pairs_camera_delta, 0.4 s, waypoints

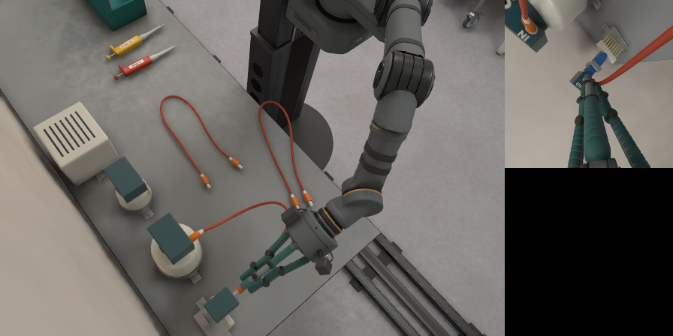R -7 242 854, -77 62 15, 29 13 95, 17. Base. Camera 1064, 6 -42 -91

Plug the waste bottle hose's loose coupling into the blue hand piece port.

position x=-10 y=+4 z=-4 rotation rx=-0.1 ry=+0.0 rz=-0.1 grip=-17
